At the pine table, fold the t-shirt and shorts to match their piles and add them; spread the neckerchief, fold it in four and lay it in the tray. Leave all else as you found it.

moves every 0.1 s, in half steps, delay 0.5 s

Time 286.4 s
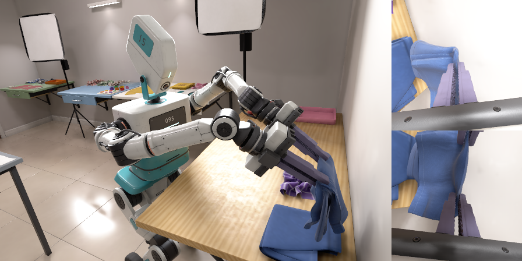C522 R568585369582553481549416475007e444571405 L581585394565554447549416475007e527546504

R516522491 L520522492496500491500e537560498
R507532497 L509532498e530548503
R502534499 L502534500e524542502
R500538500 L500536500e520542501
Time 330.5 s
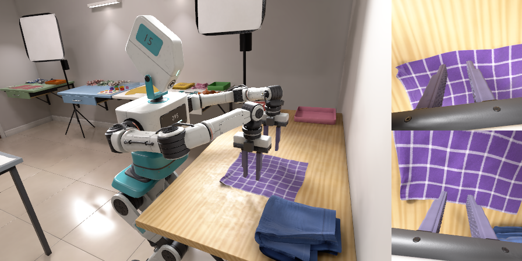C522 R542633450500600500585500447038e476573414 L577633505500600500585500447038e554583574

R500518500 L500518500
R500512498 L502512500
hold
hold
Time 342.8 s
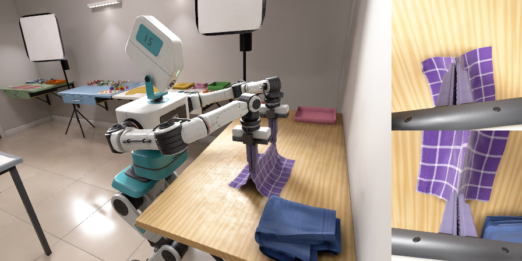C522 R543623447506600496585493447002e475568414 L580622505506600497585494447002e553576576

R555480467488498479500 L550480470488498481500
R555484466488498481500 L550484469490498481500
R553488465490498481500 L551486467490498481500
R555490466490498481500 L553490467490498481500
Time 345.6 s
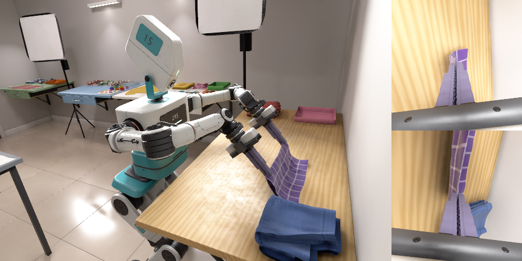C522 R554626441557576468566435463002e466568405 L587625500557575468566434463002e549585597

R451530528503500507500 L452530528504500507500e491496521
R453528526504500507500e503500503 L453528526504500507500e494506515
R458526523504500507500e503498503 L458528523504500507500e495508511
R464524521503500507500e507506504 L464524521504500507500
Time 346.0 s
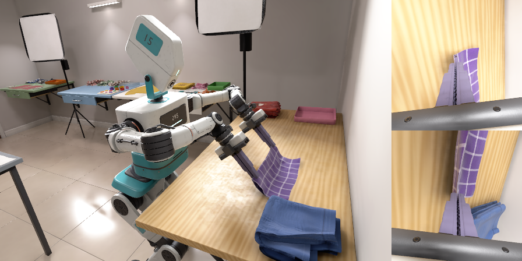C522 R543632447555578469568437462002e466570404 L577631506555577469568437462002e547588602

R472520516503500507500 L472518514
R481512510 L481512510501500504500
R490506506501500502500 L490508506
L498502501
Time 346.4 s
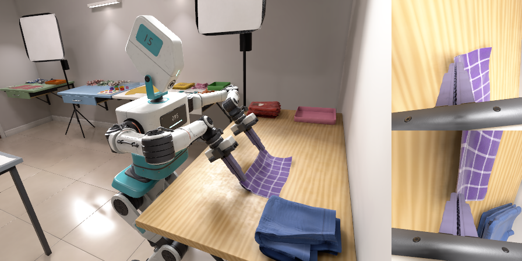C522 R534637452552580471570440460002e466571404 L567637511552580471570440461002e546588605

hold
hold
R500496500500500500518 L500496500500500500518
R500494500 L500494500
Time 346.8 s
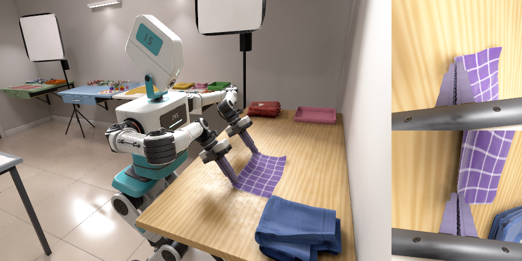C522 R527641455549583473572444459002e467572405 L561641515549583472572444460002e544589607

hold
R500498498 L500498500
hold
hold
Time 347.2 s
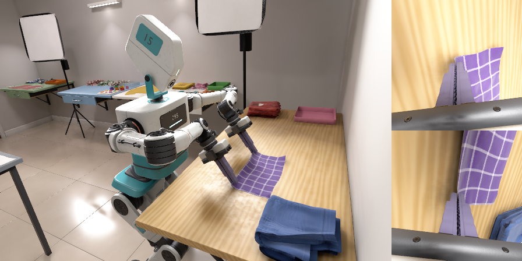C522 R527642456548583473573445459002e467572405 L561641515548583472573444460002e544589607

hold
hold
hold
R488494507 L488494506
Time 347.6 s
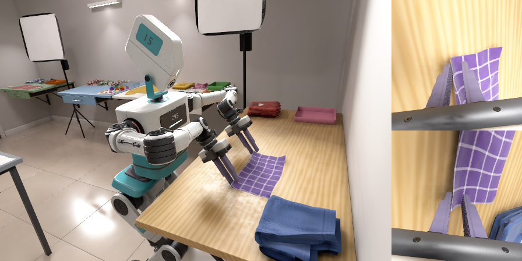C522 R527641455548583473573445459020e467572405 L561640515548583472573444460020e544588607

R476484515500500502503 L476484513502500500503
R473468518503502505500 L472470514505502505500
R478456517506504508507 L477460511508504510506
R488450509511510513500 L494450501514508511500
R499450504516514518503 L509448490517514514510
R506456501521518517500 L516456483519518517500
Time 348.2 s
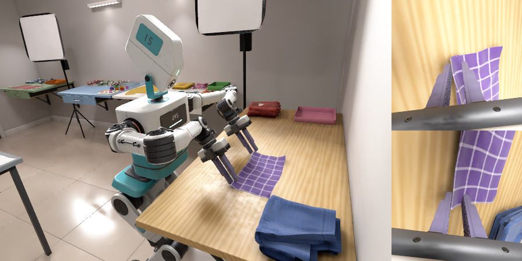C522 R525639457548583473573445459020e467570405 L558639516548583473573444459020e544588608

R506464501519520515500 L520464484519520517500
R508476502516522510500 L521472480517522514500
R509488504513524505503 L524482477517524514503
R511494507512526501500 L526488475516526512500
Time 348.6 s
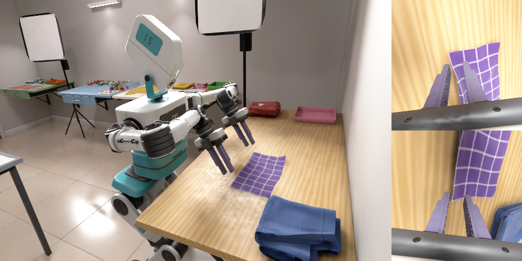C522 R522628459538590477574456450030e466566406 L556628517539589478574455450030e546582604

R513494507510526500500 L528490476514526511500
R513496507510526500500 L531490474512528511500
R512496509509526498503 L531492474512528509503
R514498509509528498500 L529494472513528507500e507486450
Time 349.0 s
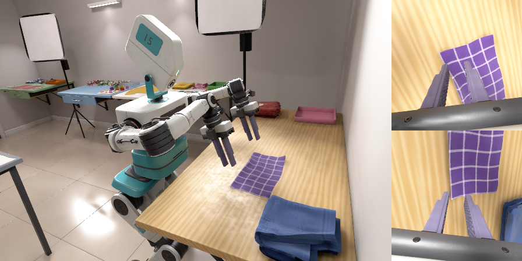C522 R523623460527595484567469433033e466565406 L561622512524596486568473432033e550578594

R514496509508528500500 L527494471511530507500e503474453
R514498509508528500500 L525494471508530508500
R516498512507528497504e511490515 L523494470508530508503e501482451
R515500514507530497500 L521498472506530508500e499482451
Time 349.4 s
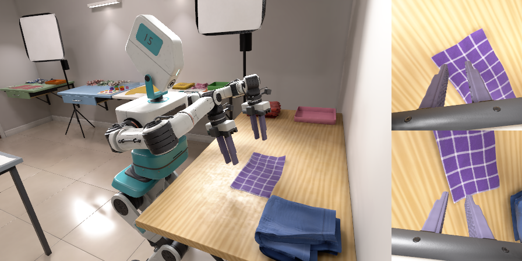C522 R526622461524596486554475420036e468565408 L567620507514599491556485419036e552577586

R515498516509530498500 L517498471504530507500e498486456
R517500516509530498500 L513500470502530509500e495484458
R519502517509530498500 L509504469502532509500
R518508519507530497500 L505508468503532507500
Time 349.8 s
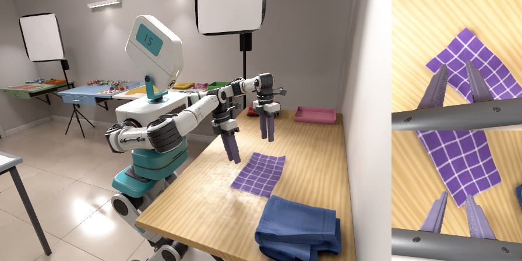C522 R529621464522597487532480407040e471564412 L573619500505600498534497406039e553572572

R520510521507530497500 L502512466500532508500
R521512523507530497500 L498514463500532508500
R521514525507530497500 L495518458501530506500
R520516527507532497500 L491522457501530506500
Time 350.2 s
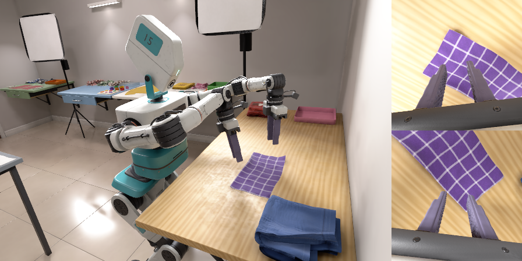C522 R533621468520597488509486401040e475563416 L576619494497600501511501401039e552569561

R522518530507532497500 L490524457501532506500
R522522530507530497500 L488526454501532506500
R522522530507530496500 L486526454501532506500
R520520527505528495500 L485524460501528504500
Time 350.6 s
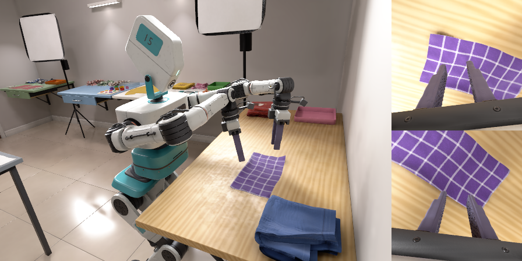C522 R537623472519597489488491401040e478564419 L576621487492600503489502401039e551570553

R517518524505522497500 L485522466501524504500
R514514520504516499500 L490518473499518504500
R509510512502512499500 L492514482500512502500
L496506491500506500500
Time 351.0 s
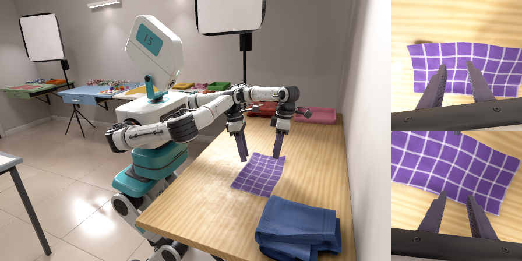C522 R542628479518598489462497408040e484566428 L573627475487599507462501407039e546573535

R502500500500502500500
hold
R500500500
R498502500 L500502500
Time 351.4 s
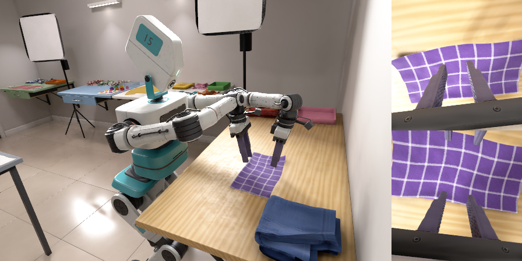C522 R546632484518598489449500414040e487568432 L570632469485598509449500414039e541575526

R500510500 L500510500500502500500
R502518500500502500500 L500520498
R502528500 L500528498
R500534500500502500500 L499534498500502500500
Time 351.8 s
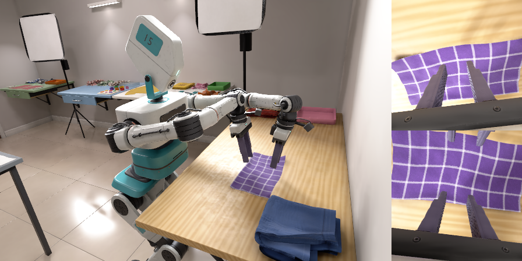C522 R546632484518598489448500414040e487568433 L570632469485598509449500414039e540575525

R500534500500502500500 L500534498
R500528500 L500528498500502500500
R500520500500502500500 L500520500
R500514500 L500514500
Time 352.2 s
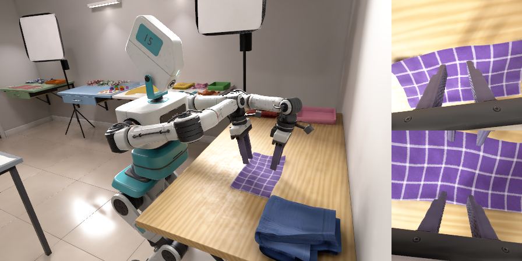C522 R546634484518598489447500415040e487569432 L570635469485598510448501415039e541577526

R500508500 L502508500
hold
hold
hold
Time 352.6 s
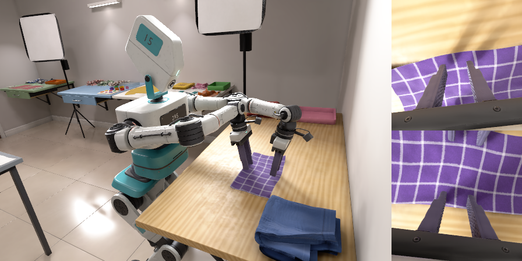C522 R546642484517598488446500416040e488573432 L570642468485598510446501416039e541581526

R500502500 L498502500
R502504500
L500504500
hold
R500502498
R500504498 L500502500
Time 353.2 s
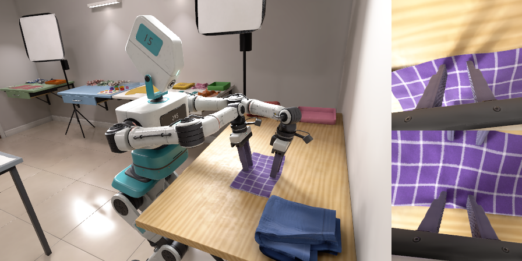C522 R546643484517598489446500416040e488573432 L570643468486598510447501416039e541581526

L500504500
R500502500500500500494 L500504502500500500494
R500502500 L500506502
R500504500500500500494
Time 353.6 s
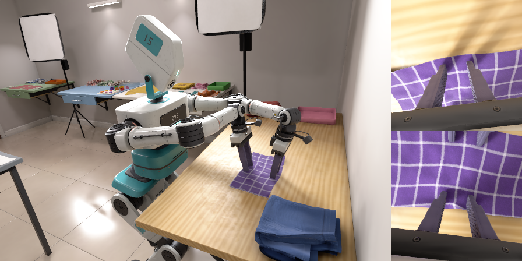C522 R546643484517598488446500416040e488574432 L570644468485598510447501416039e542581526

R500504500 L498506501
R500504500500500500497
R500506500
R500506500500500500496 L500506500500500500494
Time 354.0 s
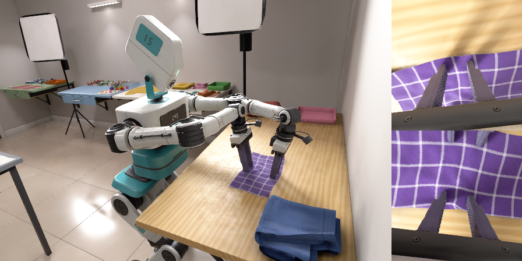C522 R546643484517598488446500416038e488574432 L570644468486598510446500416039e542582527

hold
R498506500500500500497 L500508502502500500497
hold
R500506500500500502495 L500506502502500500495
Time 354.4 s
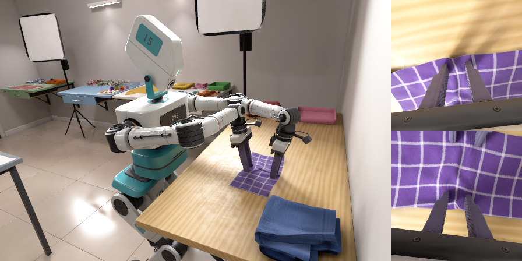C522 R546644484518598488446500416031e488574432 L570644468486599509447500416033e542582527

hold
R498506501500500500493 L500508502500500500493
hold
R498506501500500500494 L499506504502500500495
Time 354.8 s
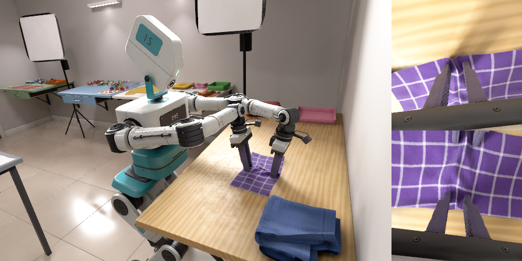C522 R546644484518598488446500416025e488574432 L570644468486599509446500416025e542582527

hold
R498506501501498502495 L500508502502500500495
L498508501
R498508501500500500500 L498506501
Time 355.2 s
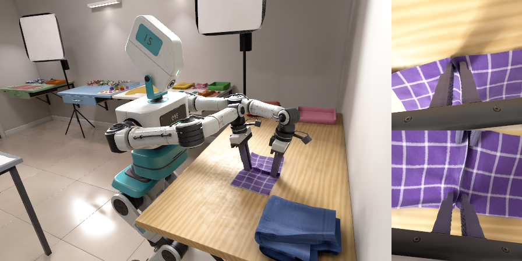C522 R546644484518598488446500416014e488574432 L569644468486599509446500416013e543582528

hold
R498506501
hold
hold
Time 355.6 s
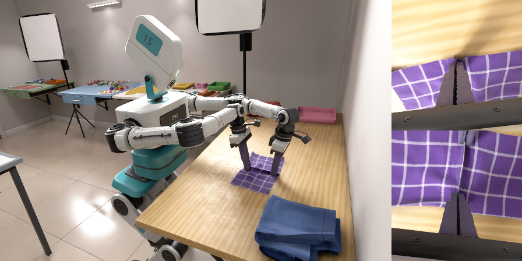C522 R546644484518598489446500416002e488574432 L569644469486599509446500416002e543582528

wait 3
R498492500 L500490502
R498474500501500502500 L500472502
R500452500501498502500 L500450500
R500438500 L500438500500498502500
R499434498500496500500 L500434500500496502500
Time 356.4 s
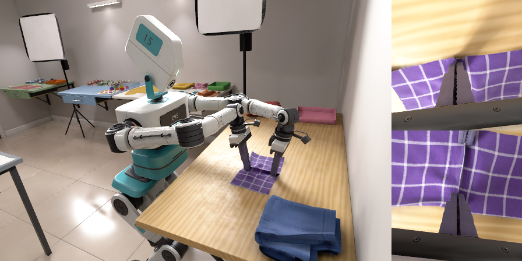C522 R545644484518598488446500416002e488574432 L569644469486599509446501416002e543582528

R499434496500492500500 L501434502500494500500
R497434493498488501500 L501434506498490500500
R496436491495484503500 L502434509495484503500
R496440489493478503500 L504438511493478504500
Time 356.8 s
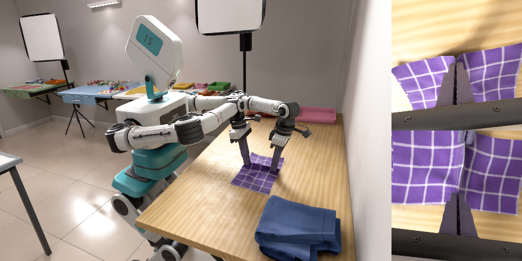C522 R545636484517598489447500415002e488571432 L569636469486598509447500415002e542579528

R495442487491472504500 L504444511493472504500
R493448484489472504500 L504450511491470504500
R493456484489472504500 L504454511489470504500
R494460482487472503500 L503458507487472503500
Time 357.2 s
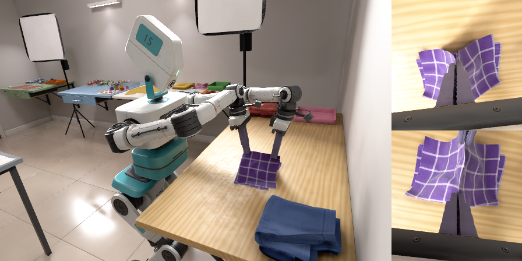C522 R545621483517598489453499412002e486564432 L569621470484599507452499412002e540571527

R494462480487472503500e487468503 L501462504487472503500
R495466478485472503500e481462504 L498466501485474505500
R495470476485472503500e481466502 L496470499483474502500
R498472475484474500500e481468502 L496474499483474502500
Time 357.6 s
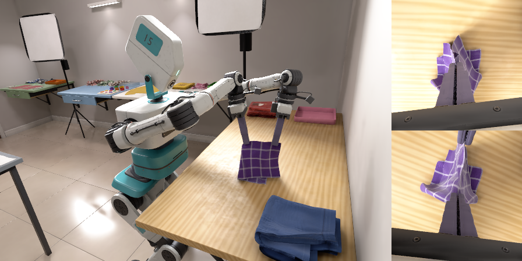C522 R543608479517597486475490404002e483557433 L570608473481598495475490404002e543565535

R498474475482476500500e479466501 L496476499482474500500
R498478473480476497500e482474500 L497478497482476500500
R500480471480476497500e483482492 L497480497482476500500
R500482471480476497500 L495482495480476497500
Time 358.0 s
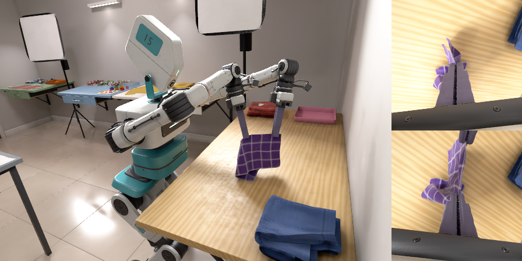C522 R542600475519596479497479402002e480549434 L570600473482596480496479402002e548564547

R500482471481476495500 L495482495481476495500
R501482469481476495500 L495482495481476495500
R501482467482476496500 L496482493482476496500
R501482467483476494500 L496482493483476494500
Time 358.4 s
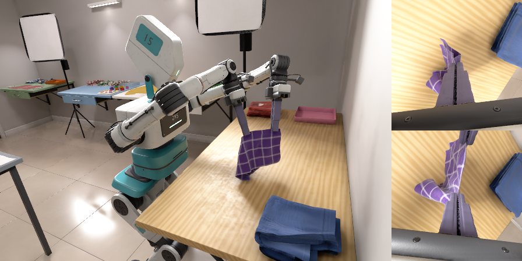C522 R542595469525592469515465407002e475544433 L569595473488592463514465407002e551565559

R502482466484476490500 L496482491483476492500
R501484467484474490500 L494482488484474490500
R503486468484474490500 L494484488484474490500
R504486466486476489500 L493486486484476488500
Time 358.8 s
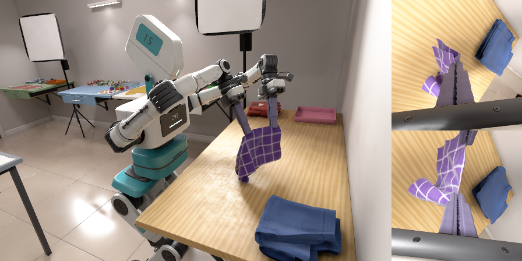C522 R542591462535586462530451418002e471541429 L568591471499586449529451418002e552566571

R506486466487478487500 L493488484487476487500
R506488466487476487500 L492488482487476487500
R506488466487476487500e464522453 L492490482487476487500
R505492470489480487500e467526455 L491490484489480487500
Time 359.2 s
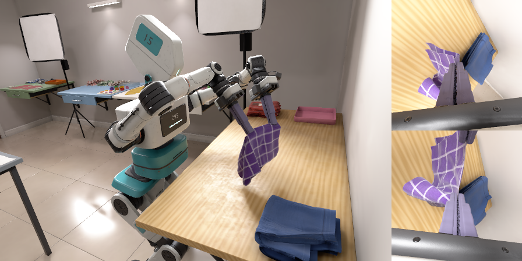C522 R542587454549577460541439432002e465541421 L567587469517578440540439432002e551566577

R504494474491482488500 L493492484491482488500
R505494481492486490500 L496494489492486490500
R503496486496490493500 L497496493495490495500
L499498498499496498500
